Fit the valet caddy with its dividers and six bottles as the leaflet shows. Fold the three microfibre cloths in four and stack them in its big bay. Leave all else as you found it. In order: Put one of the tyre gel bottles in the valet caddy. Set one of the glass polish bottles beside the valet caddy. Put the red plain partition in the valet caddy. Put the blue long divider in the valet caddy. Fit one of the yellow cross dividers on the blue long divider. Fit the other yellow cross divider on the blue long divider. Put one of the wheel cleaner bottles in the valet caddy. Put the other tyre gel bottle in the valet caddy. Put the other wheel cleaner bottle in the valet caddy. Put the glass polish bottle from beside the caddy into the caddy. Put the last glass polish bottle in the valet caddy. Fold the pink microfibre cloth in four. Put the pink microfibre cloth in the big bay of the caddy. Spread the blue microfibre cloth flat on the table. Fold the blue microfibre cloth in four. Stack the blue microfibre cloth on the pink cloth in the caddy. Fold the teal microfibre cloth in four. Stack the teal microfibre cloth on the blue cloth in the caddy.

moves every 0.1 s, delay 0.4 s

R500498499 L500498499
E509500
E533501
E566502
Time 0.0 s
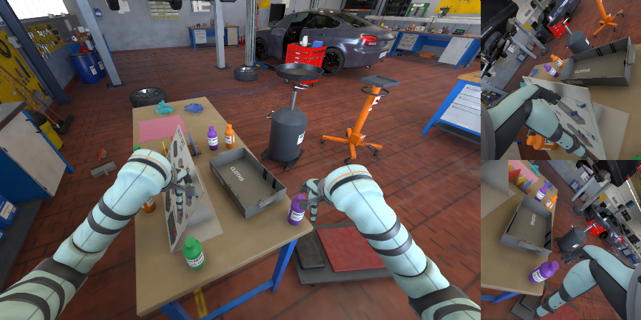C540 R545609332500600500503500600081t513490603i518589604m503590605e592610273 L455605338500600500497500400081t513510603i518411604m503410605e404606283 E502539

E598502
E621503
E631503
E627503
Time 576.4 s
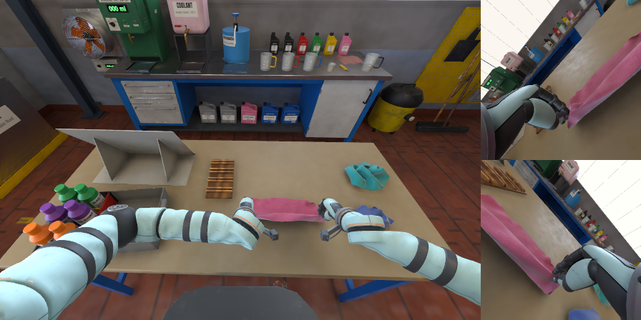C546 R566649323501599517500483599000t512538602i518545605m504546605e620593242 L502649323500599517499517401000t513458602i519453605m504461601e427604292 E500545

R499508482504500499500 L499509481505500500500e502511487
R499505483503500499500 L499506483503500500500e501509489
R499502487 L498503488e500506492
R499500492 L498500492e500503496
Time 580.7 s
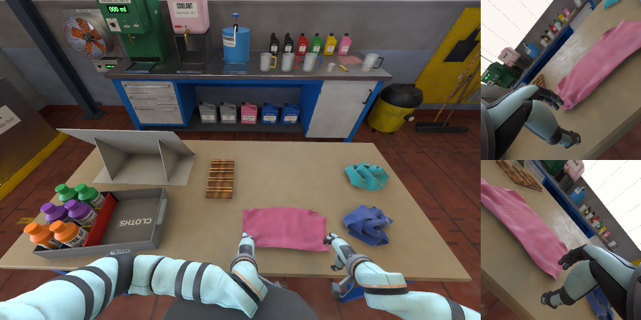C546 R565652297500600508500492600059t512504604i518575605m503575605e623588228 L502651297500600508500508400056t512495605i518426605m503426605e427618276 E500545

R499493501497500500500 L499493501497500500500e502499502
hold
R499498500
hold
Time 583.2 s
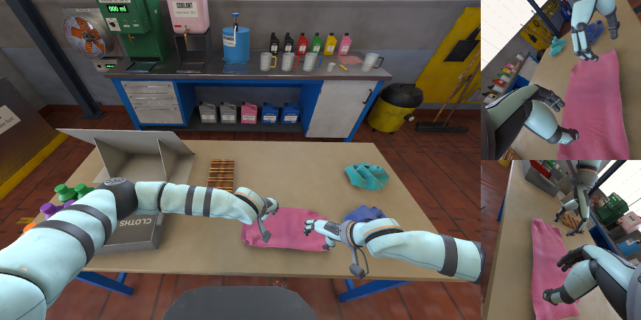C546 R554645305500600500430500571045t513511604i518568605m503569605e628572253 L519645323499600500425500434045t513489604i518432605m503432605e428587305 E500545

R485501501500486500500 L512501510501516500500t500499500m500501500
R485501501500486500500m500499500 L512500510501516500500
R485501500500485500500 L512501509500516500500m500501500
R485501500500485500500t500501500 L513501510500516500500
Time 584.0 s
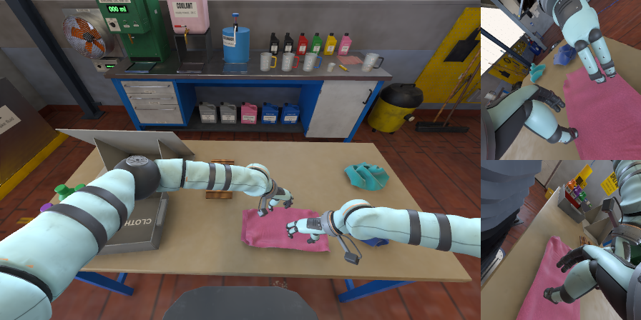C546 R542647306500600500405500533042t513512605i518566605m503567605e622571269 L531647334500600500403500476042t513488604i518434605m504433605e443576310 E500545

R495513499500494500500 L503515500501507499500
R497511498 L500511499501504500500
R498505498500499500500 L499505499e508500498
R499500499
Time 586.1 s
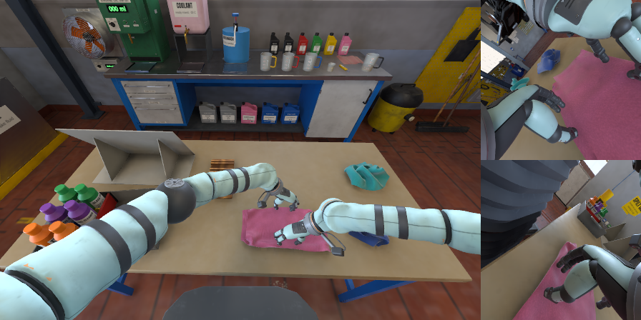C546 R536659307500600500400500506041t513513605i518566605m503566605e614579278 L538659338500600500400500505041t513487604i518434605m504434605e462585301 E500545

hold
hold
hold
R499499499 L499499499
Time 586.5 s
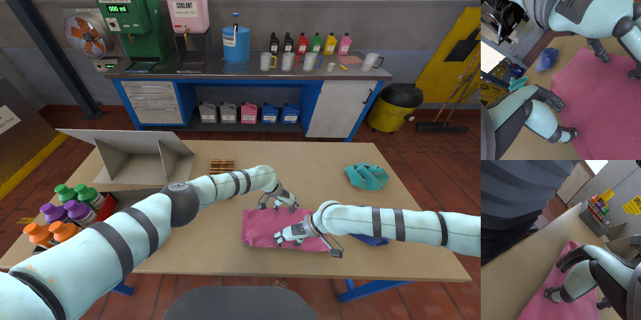C546 R536660307501600500400501506041t513513605i518566605m503566605e614580278 L538660338500600500400500505041t513487604i518434605m504434605e463586300 E500545

R499500499 L499500499
R499501499
R499501499
R499501499 L498499499
R499501499 L498500499
R499501499500500500500 L499500498
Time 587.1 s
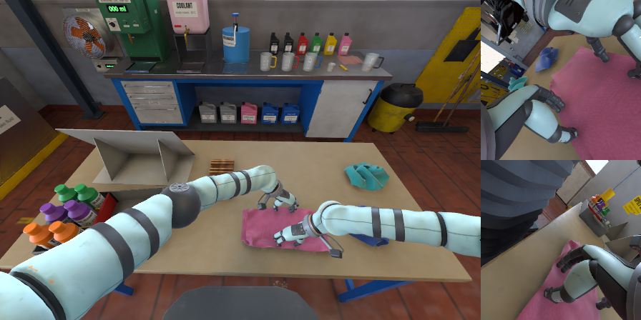C546 R536661307501600500400501506041t513513605i518566605m503566605e614580278 L538661338500600500400500505041t513487604i518434605m504434605e464587300 E500545

Rm500501500 L499500499
Ri500499500 L499501499
Rt500503500i500497500m500498500 Lt500498500i500503500m500503500
Rt501512498i500492499m500496499 L498500499t500493500i500505500m500502500
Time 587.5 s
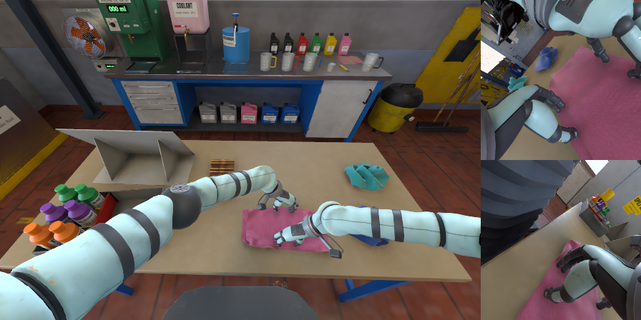C546 R536661307500600500400500506040t513513605i518566605m503565605e614580278 L538661338500600500400500505041t513487604i518434605m504434605e464587300 E500545

Rt502525494i499484497m500492498 Lt501479496i500514498m500507499
Rt503532489i499479494m500489497 Lt503467489i499521494m500511497
Rt502523492i499484496m500491498 Lt503470489i499520494m500512497
Rt501508498i500493499m500494500 Lt501486495i500510497m500508499
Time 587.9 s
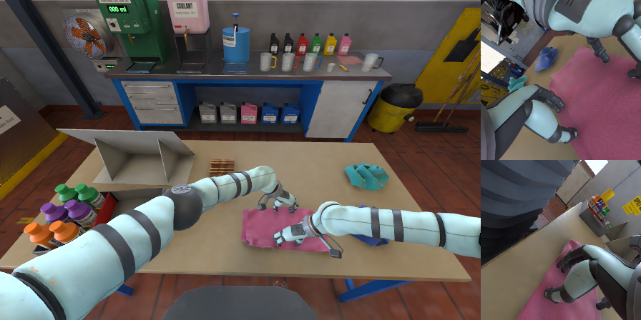C546 R536661307500600500400500506039t513513605i518565605m503564605e614581278 L538661339500600500400500505039t513487604i518435605m504435605e464587300 E500545

R499500498t500499502i500498501m500498501 Lt500500501i500503500m500503501
Rt500497503i501499501 L499499498t500503503i500502501
Rt499496502m500499501 Lt499505503i500501501
R499501499t499495502i500501501m500499501 L499500499t499506503i500500501m500500501
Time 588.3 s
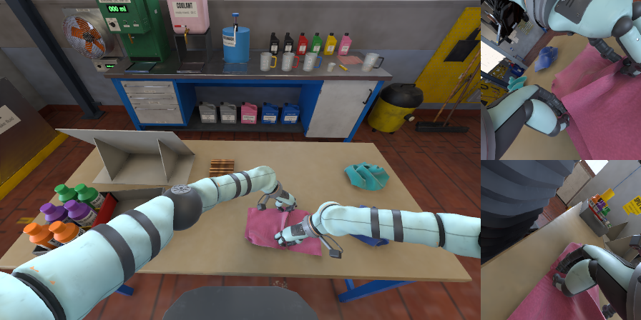C546 R536662307500600500400500506003t514537599i517550602m503555602e613581278 L538662338500600500400500505002t514463599i517451602m504445603e464587299 E500545

hold
Rt500495501i500504501m500501501 Lt500505502i500497501m500498501
Rt500492502i500507502m500504501 Lt500509502i500494501m500495501
Rt500490502i501509502m500506501 Lt500511502i501491502m500493502
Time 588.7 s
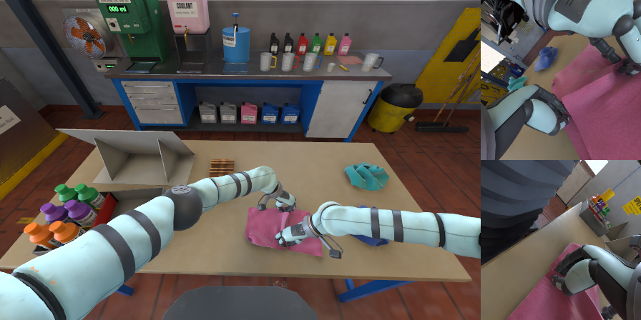C546 R536662307500600500400500506005t513533602i518549603m503553604e614581278 L538662339500600500400500505003t514465602i517451604m504448603e465587299 E500545

Rt500491502i501509502m500506501 Lt499511501i501491501
Rt500492501i501509501m500505501 Lt499511501i501492501m500495501
R500501499t500493501i500508501m500504501 Lt500509501i500494501m500495501
Rt500493501i500507501 L499500499t500507501i500495501
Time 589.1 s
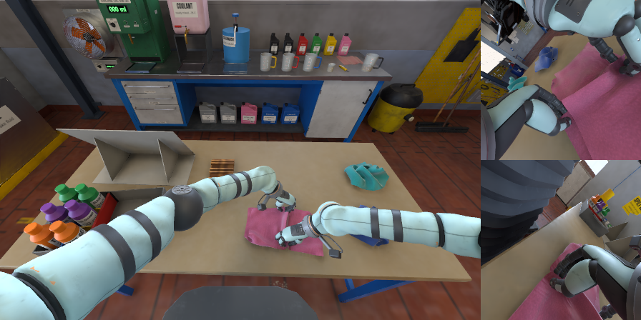C546 R536662307500600500400500506010t513529603i517550604m503553604e614581278 L538662339500600500400500505008t513469603i517450604m504448604e465587299 E500545

Rt500499501i500501501m500499501 Lt500501501i500499501m500500501
Rt500507499i500498500m500499500 Lt501492499i500503500m500502500
Rt501520494i500490497m500494498 Lt502478494i499512497m500507498
Rt503530488i499482494m500490496 Lt504467486i499521492m500511496
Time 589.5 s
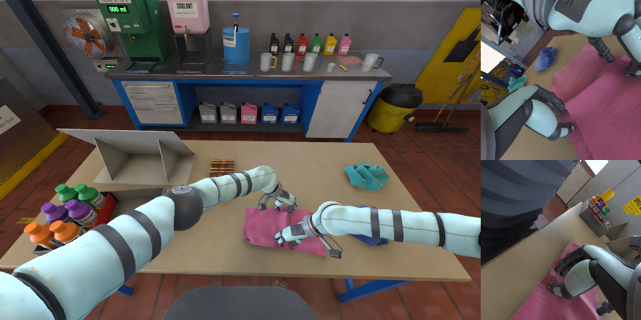C546 R536661307500600500400500506024t513522604i518557605m503558605e614581278 L538662339500600500400500505024t512479604i518443605m504443605e465587299 E500545

Rt504529486i499481493m500490496 Lt504469485i499521491m500511496
R499499499t503522488i499485493m500491497 Lt502480489m500509497
R499499499t503521489i500485494 L498499498t502482491i500514494m500505499
R499500499t503519490i501486494m501493498 L498500498t502486494i502512496m500502500
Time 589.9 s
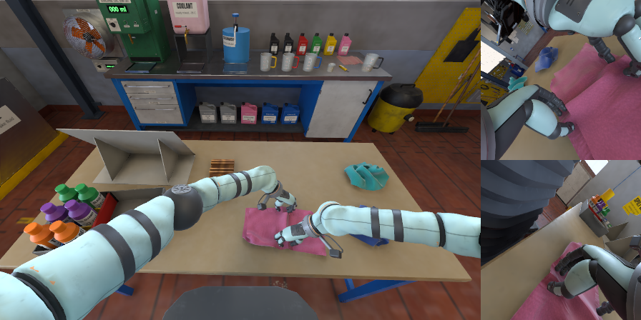C546 R536661307500600500400500506017t513527604i518555605m504557605e614581278 L538662339500600500400500505016t513474603i518445605m504444605e465587299 E500545

R499501499t503515493i501488496m501494499 Lt502490496i502510497m500501500
Rt501510496i500491497m501495499 Lt501496499i501507499m500500501
Rt501505499i500494499m500497500 Lt499499500i500505499
Rt500502500i500497500m500498500 L499501499t499501502i500503500m500499502
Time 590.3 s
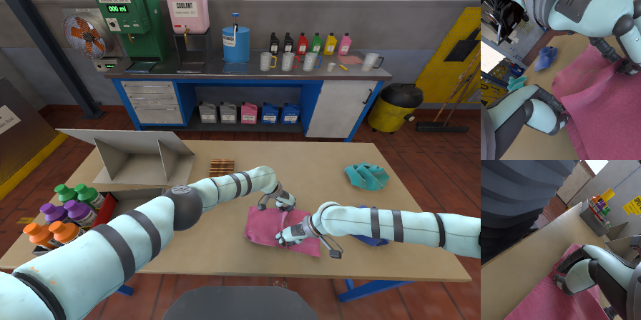C546 R536662307500600500400500506001t513538600i515550603m503552603e613581278 L538662338500600500400500505000t513462600i515451603m504453602e464587299 E500545

Rt500503499i500496499 Lt499502502m500499501
Rt500507497i500494498m500497499 Lt499503501i500501500m500499501
Rt501511496i500492497m500495499 Lt499506502i500497501m500498501
Rt503521489i499485494m500492497 Lt500497499i500502499m500501500
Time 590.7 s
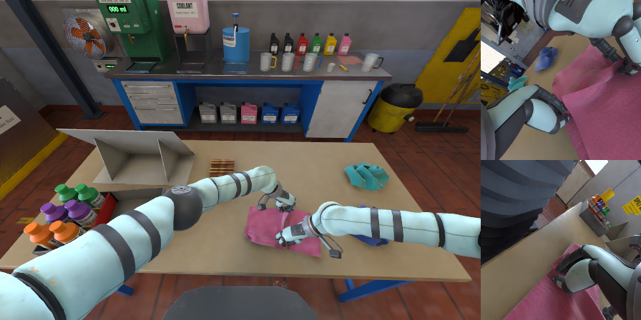C546 R536662307500600500400500506001t514536602i517549604m504552604e614581278 L538662339500600500400500505000t514463601i517451604m503453603e465587299 E500545

R500501499t504527484i499481491m500489496 L498500499t501488496i500507498m500503499
Lt502480491i499513495m500506498
Rt504527483i500480490 Lt503477488i499515493m500507497
Rt504527483m501490495 L499501499t504472482i499519490m501509495
Ri499479490 Lt504471482i499520490
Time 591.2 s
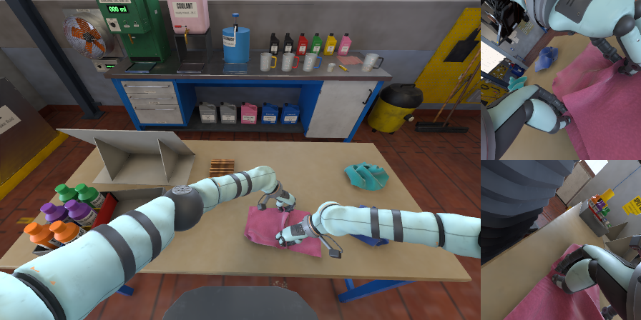C546 R536662307500600500400500506000t513537602i517549604m503550604e614581278 L538662339500600500400500505000t513465603i518452604m503453604e465587299 E500545

Rt504528483 Lm501508496
Rm501490495 Lt504471482i499520490
R499502499 Li498520490m499509496
Rm502489495 L498500498t504471482
Lm500510495
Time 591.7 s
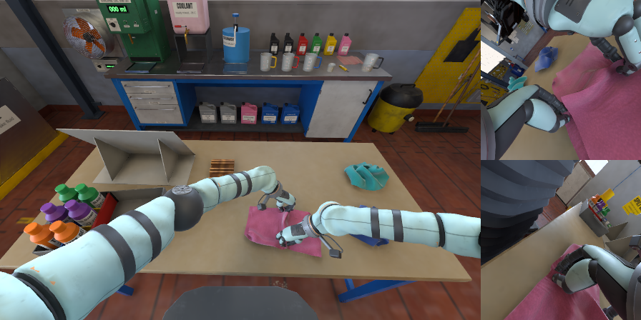C546 R536662307500600500400500506000t514537602i517549604m503549604e614581278 L538662339500600500400500505000t514463602i517453604m504455603e465587299 E500545

R499501499 Lt505471481i498521489
hold
hold
hold
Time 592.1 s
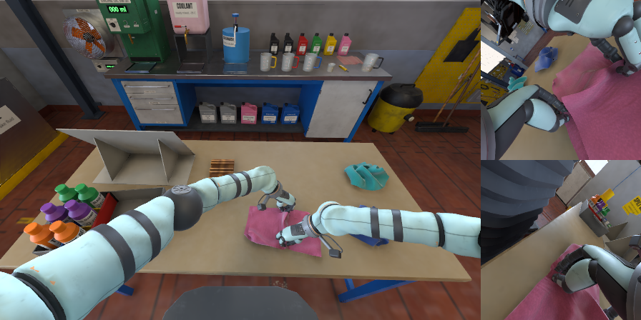C546 R536662307500600500400500506000t514537602i518549604m504549604e613581278 L538662339500600500400500505000t513462602i518453604m502456603e465587299 E500545

R500498498 L498497499
R500494498 L498493499
R499490499500499500500i498478489 L498489499m501510495
R498486499m499489495 L498486498
R498484499 L498484498
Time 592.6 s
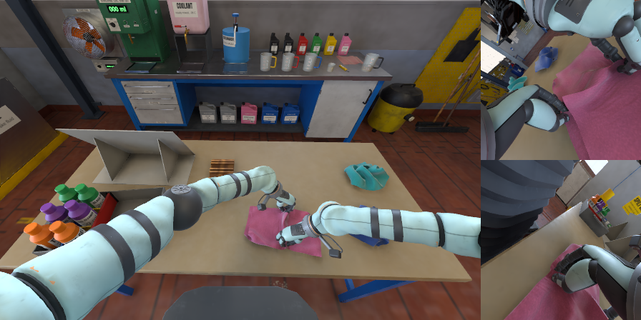C546 R536661307500600500400500506000t514537602i518549604m505549604e614580278 L538661338500600500400500505000t513461602i519454604m503456604e464587300 E500545

R499484498 L498483498
R499484498t503529482 L498484499
R499485499500499500500 L498484499500499500500
R499486499 L498485499
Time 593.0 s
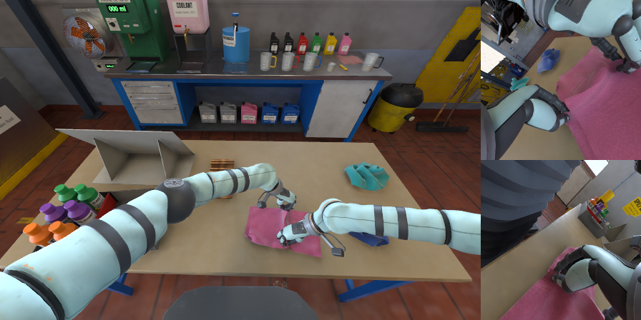C546 R536656307500600500400500505000t514537602i519549605m503548604e615577278 L537656338500600500400500505000t514461602i519454604m504456604e459584303 E500545

R499488499i498477489 L497487499
R499490499i498477488 L498489499
R498492498m501489495 L499492499
R498495498499499500500
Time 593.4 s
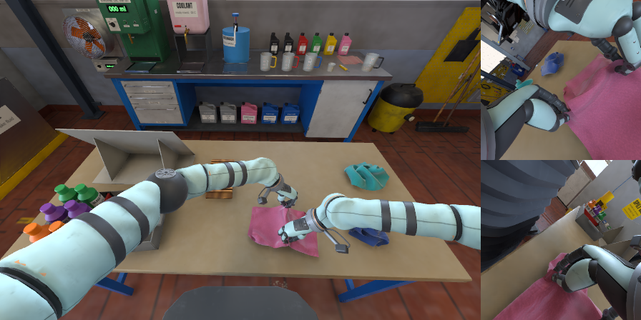C546 R536650307500600500400500504000t514538602i519549605m503548604e616573278 L537650338500600500400500504000t514461602i519454604m504456604e456580306 E500545

R499498499
R499499499500500500500i499476488
R499499499
Rt504530481
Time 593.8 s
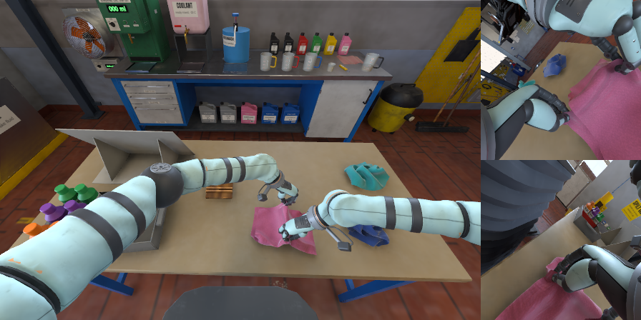C546 R536647306500600500400500504000t514537602i517549605m502547604e617572278 L537647338500600500400500504000t514461602i519454604m504456604e454579307 E500545

R499498499 L498497498
R499493499 L498492498
R498486499 L498485499500499499500
R498480499 L497480499e494485508
R498477498 L497476499e494483508
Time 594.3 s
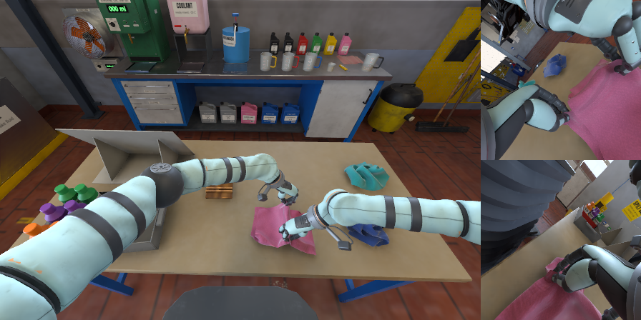C546 R536647306500600500400500504000t514537602i518549605m502547604e617572278 L537647338500600500400500504000t514461602i519454604m504456604e454579307 E500545

R498475498 L497473499499499500500
R497474499501499500500 L496472499
R495474499 L494473499500499500500
R493474499 L492473499
